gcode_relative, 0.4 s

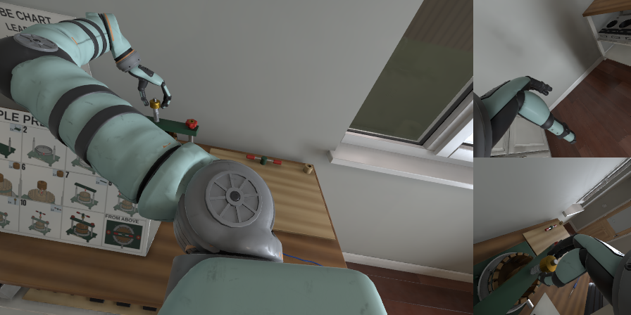R 342 -656 1047, 1 0 -100, -97 -24 -1, 34, tips 12 16 104, 18 63 106, 3 63 105. L 395 396 1073, 0 0 -100, -100 0 0, 81, tips 13 10 103, 18 -89 104, 3 -89 105. Base. Head -85 38. Camera 86 -87 1345, -3 -78 -62, -98 -9 16

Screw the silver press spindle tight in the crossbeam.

T1 G91 G1 X-0.4 Y1.1 Z0.3 A0.1 B0.0 C43.0 S34.6
T2 G91 G1 X0.2 Y0.9 Z-0.4
